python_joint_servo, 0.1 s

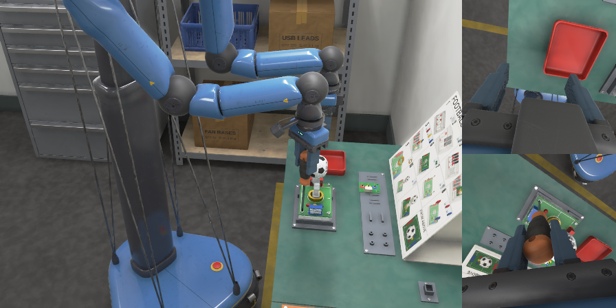R joints -38 29 73 0 -103 -40, 493 108 205, -1 0 -100, -98 21 1, 33. L joints 36 -5 103 0 -98 0, 341 408 114, 0 0 -100, 59 -81 0, 82. Torso joints 832. Base. Camera 1123 -775 1045, -57 56 -60, 72 70 -3
right.servo_j([-0.662, 0.508, 1.275, 0.003, -1.790, -0.699])
right.gripper.move(0.033)
left.servo_j([0.632, -0.088, 1.793, -0.003, -1.703, -0.001])
left.gripper.move(0.082)
torso.move(0.832)
base.move(0.000, 0.000, 0.000)

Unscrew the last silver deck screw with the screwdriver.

right.servo_j([-0.668, 0.506, 1.265, -0.006, -1.772, -1.210])
right.gripper.move(0.000)
left.servo_j([0.631, -0.085, 1.790, -0.004, -1.704, 0.000])
